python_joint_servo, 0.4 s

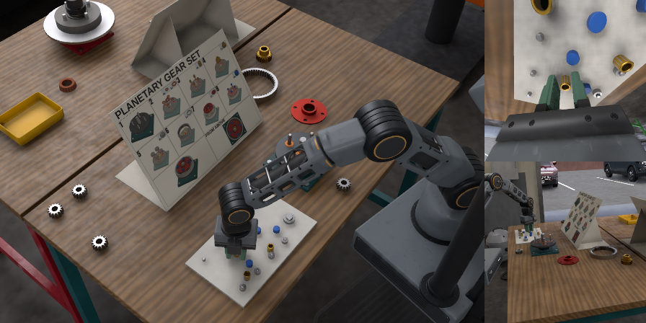R joints -62 42 83 0 55 107, 310 472 29, 0 0 -100, -71 -71 0, 23. Torso joints 459. Base. Camera -256 920 1189, 50 -42 -76, -63 -77 0
arm.servo_j([-1.085, 0.739, 1.444, -0.005, 0.959, 1.876])
arm.gripper.move(0.023)
torso.move(0.459)
base.move(0.000, 0.000, 0.000)

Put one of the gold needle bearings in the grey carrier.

arm.servo_j([-1.086, 0.741, 1.441, -0.005, 0.960, 1.876])
arm.gripper.move(0.008)
